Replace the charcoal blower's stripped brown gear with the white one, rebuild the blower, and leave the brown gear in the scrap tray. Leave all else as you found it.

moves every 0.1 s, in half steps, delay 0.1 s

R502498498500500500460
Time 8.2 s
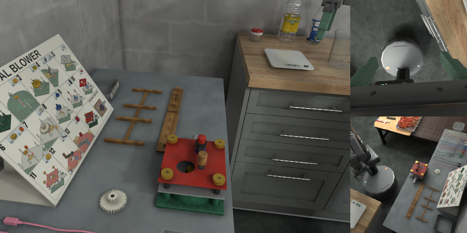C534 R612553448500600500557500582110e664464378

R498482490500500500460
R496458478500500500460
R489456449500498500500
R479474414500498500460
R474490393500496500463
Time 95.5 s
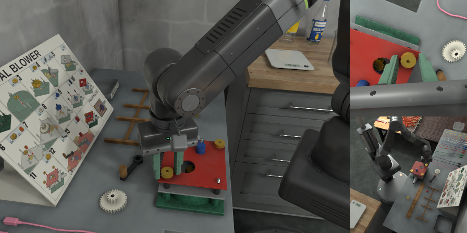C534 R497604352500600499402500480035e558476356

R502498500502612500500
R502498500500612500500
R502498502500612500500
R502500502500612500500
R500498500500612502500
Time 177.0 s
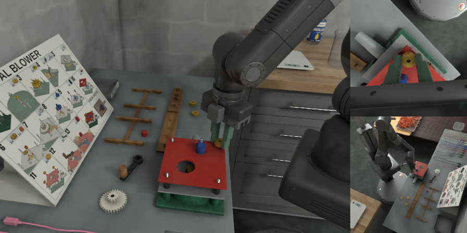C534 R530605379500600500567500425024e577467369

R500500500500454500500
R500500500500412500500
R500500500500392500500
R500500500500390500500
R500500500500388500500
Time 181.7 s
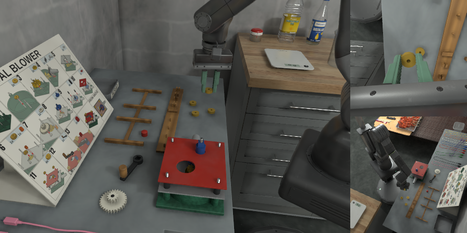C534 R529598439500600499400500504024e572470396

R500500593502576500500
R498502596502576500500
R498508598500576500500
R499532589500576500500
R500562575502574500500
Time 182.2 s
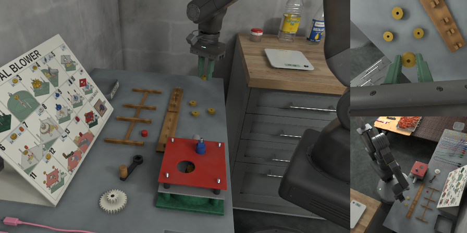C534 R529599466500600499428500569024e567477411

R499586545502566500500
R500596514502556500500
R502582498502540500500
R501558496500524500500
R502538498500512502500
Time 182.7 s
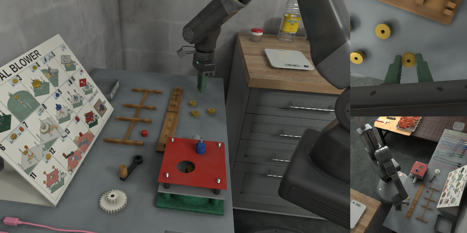C534 R529621477500600500476500597024e557490426

R500524498
R502512498
hold
hold
R502502498500500498526
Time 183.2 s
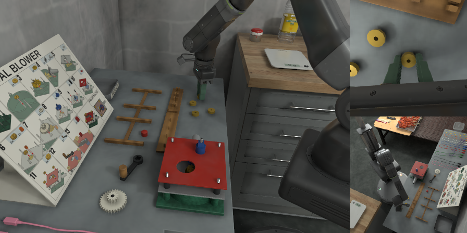C534 R529626477499600500482500598024e555493428

hold
hold
hold
hold
hold
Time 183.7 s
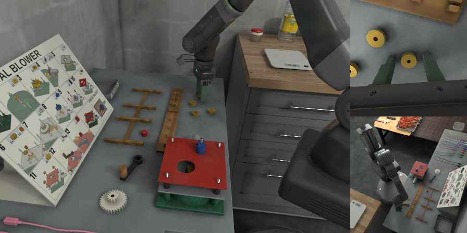C534 R529627477500600500482500598050e555494428

R500484498
R500462498
R502432498
R502406498500504500500
R501392494500506500500
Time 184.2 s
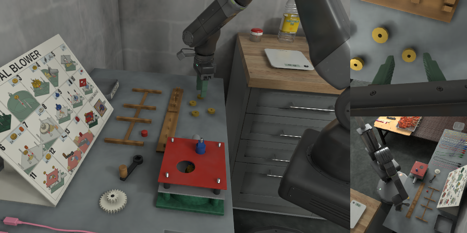C534 R529619476500600500482500598050e558489425

R499390484500506500500
R493406459500504500500
R487436423500506500500
R483468399500508500500
R483488387500508500500
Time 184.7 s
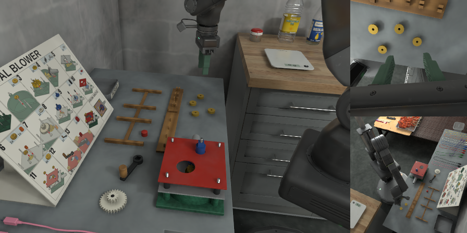C534 R527594467500600500487500599050e569476410

R483496385500506500500
R485498385498506500500
R483500385498508500500
R483500385498508500500
R483500385500508500500
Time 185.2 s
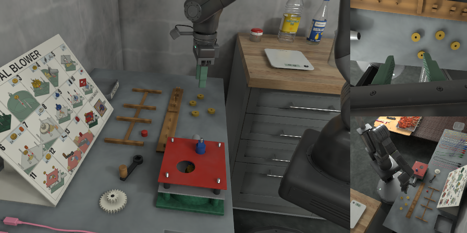C534 R522593437500600500494500600050e572470393

R483498385500508500500
R483498385498508500500
R481500386498508500500
R481500386498508500500
R483500385498508500500
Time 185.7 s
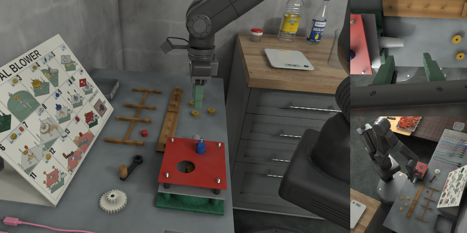C534 R516592406500600501502499600050e575467380

R483500385498508502500
R481500386498506502500
R481498386498506500500
R481498386498506500500
R481506390498506500500
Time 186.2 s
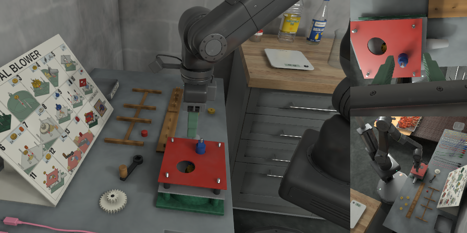C534 R511592375500600501509499600050e575467368

R482518395498506500500
R484532419
R492546455498502500500
R497540484
R500518498
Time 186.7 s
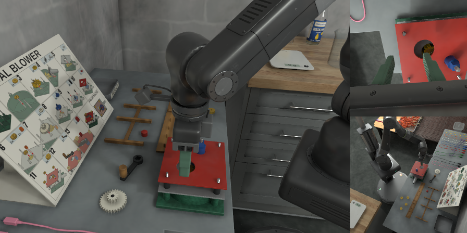C534 R507599352500600501513499599050e568471358

hold
hold
R500500500
R500504500
R502518500
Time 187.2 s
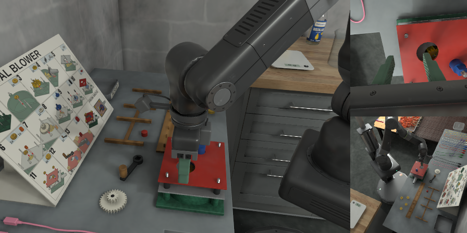C534 R506601351500600500513500599050e566472357

R502534500
R502536502
R502526502
R502512502
hold
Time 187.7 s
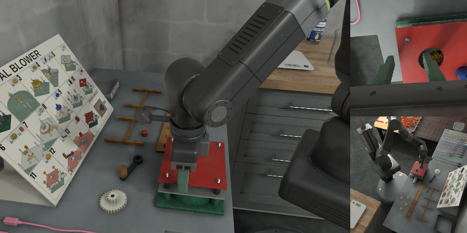C534 R506609351500600500513500599050e561475355

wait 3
R502500502500500500460
R502500502500500500460
R502498500500500500460
R500498500
hold
R502500502500500500469
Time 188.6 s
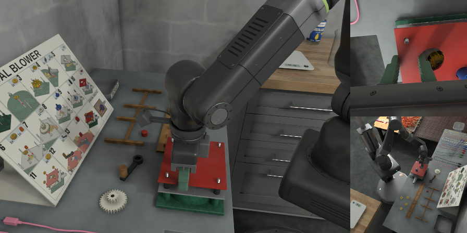C534 R507609351500600500513500599031e560475355

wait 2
R502492502
R502480502
R500468502
R500466502
R502464500
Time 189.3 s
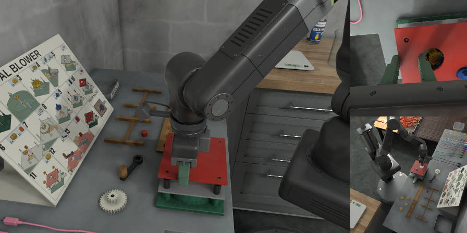C534 R506605351500600500513500599031e563474356

R502464500
R502464502
R501464504
R492468524
R477476559
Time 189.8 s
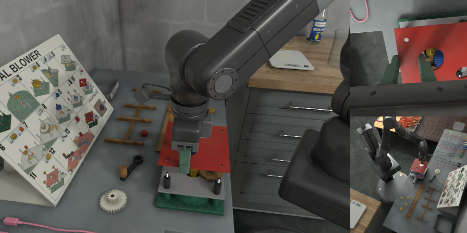C534 R506595351500600500513500599031e570470358

R466488589
R461496604
R457498609
R456498611
R456498613
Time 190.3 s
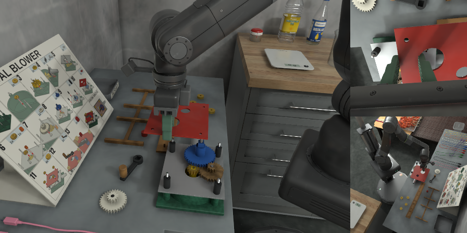C534 R496593376500600499513501599031e565471367

R456498611
R458498611
R458498611
R458498611
R458498611
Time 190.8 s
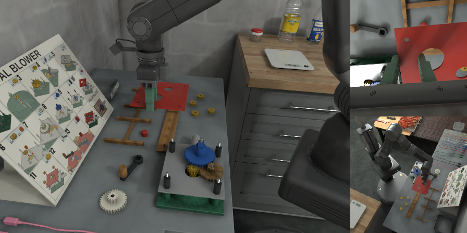C534 R484593406500600499513501599031e554477380

R458498611
R458498611
R458498611
R457498609
R459508604
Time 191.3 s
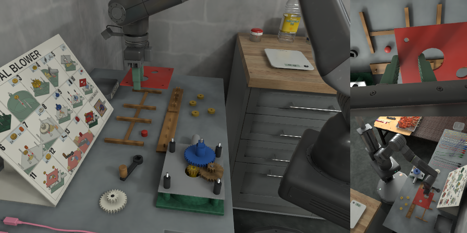C534 R473594437500600499513501599031e543487395

R462528598
R472558576
R485586543
R496590515
R500576500
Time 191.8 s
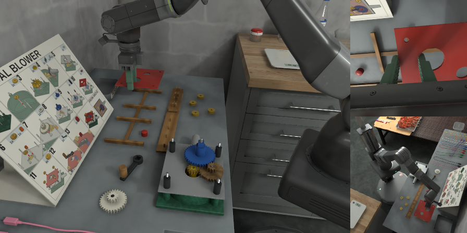C534 R465608456500600499513501599031e532503409

R502548498
hold
R504500499
hold
hold
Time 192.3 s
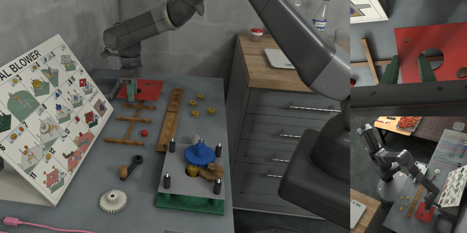C534 R465617456500600500513500599031e528508410

hold
hold
R502496498
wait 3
R504514499
R504530499
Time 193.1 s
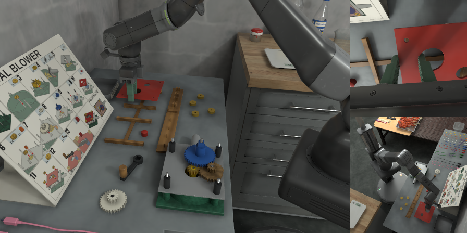C534 R465617456500600500513500599031e528508410

R504532499
R502520500
R504516499
R502514500
R502508500
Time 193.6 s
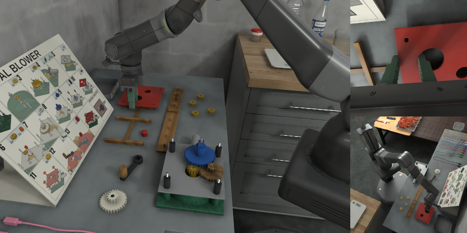C534 R465625456500600500513500599031e526512411

hold
hold
hold
R502498502500502500519
hold
hold
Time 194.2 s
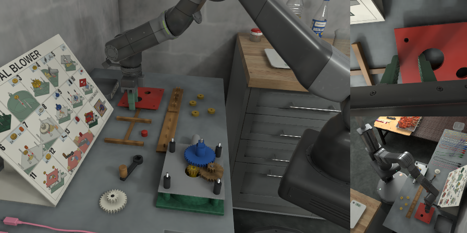C534 R465626456500600500513500599031e526513412

hold
hold
hold
hold
hold
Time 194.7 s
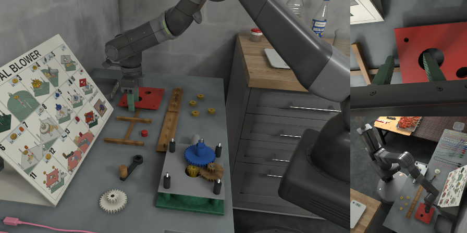C534 R465626456500600500514500599050e526513412

R502494500
R502474500
R502448500
R502418500500498500500
R504398497
R508390487
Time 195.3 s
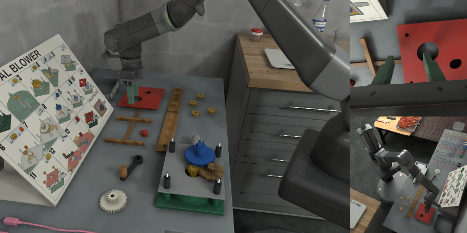C534 R465616456500600500513500599050e529507410

R518396473500498500500
R537426445
R555460420500498500500
R563484404
R565494402500498500500
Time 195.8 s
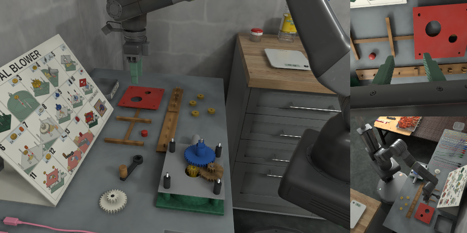C534 R473594445500600500511500599050e541490401

R567498402
R567498402
R567498402498498500500
R565498402
R565498402500498498500
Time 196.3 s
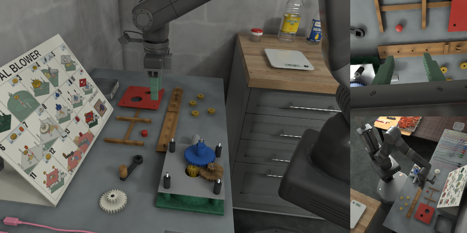C534 R490593418499600500510500599050e555477386

R565498402500498498500
R567498404
R567498404498498500500
R565500406
R560500411500498500500
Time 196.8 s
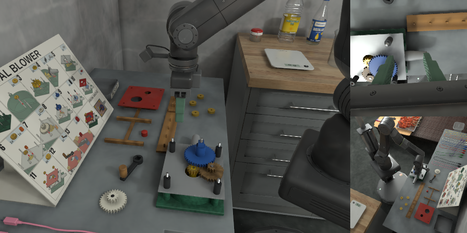C534 R507593391500600500508500600050e570469374

R549498427
R536498447
R518500473
R505500491
hold
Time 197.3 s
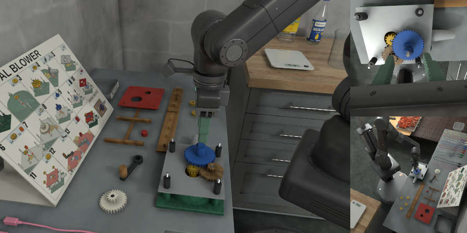C534 R518593374499600501508499600050e580466368

R502498502
R502502502498500500484
R500520502
R500538502500502498500
R500540500
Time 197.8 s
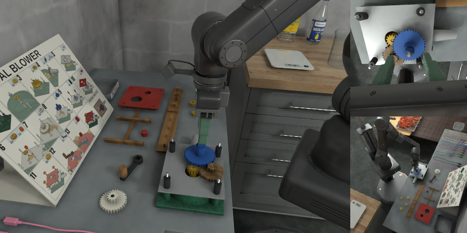C534 R518595374499600500508500600050e578466368

R500530500
R502514502
hold
hold
R500500500
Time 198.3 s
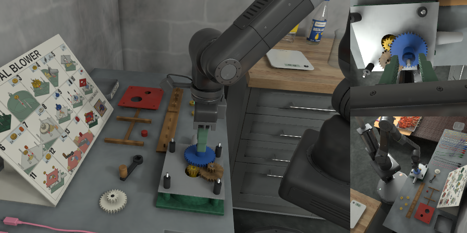C534 R518601374500600500508500600034e572468367

R500500500500500502466
hold
R502498502500500500500
hold
hold
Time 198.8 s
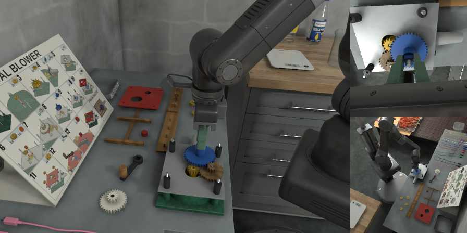C534 R517601374500600500508500600013e572468367

hold
R502496500
R502482500
R502468502
R502460502
R500458500
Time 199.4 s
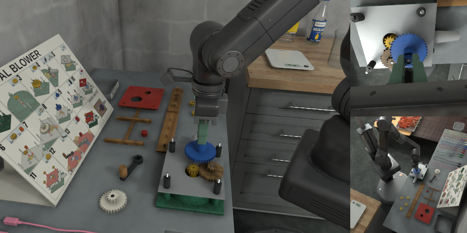C534 R518597374500600500508500600013e575467368

R500458500
R502460502
R502460502
R501460508
R500468536
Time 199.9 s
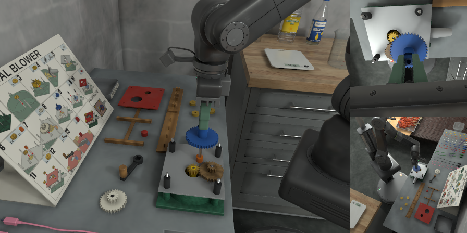C534 R517586374500600500508500600013e584464369

R500478571
R501490599
R503496611
R501500615
R501504615
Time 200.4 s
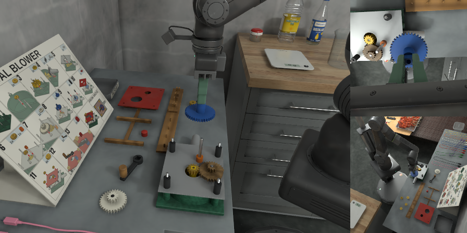C534 R518582396500600499508501600013e586464375

R503518611
R502538599
R501570567
R500598535
R500608512
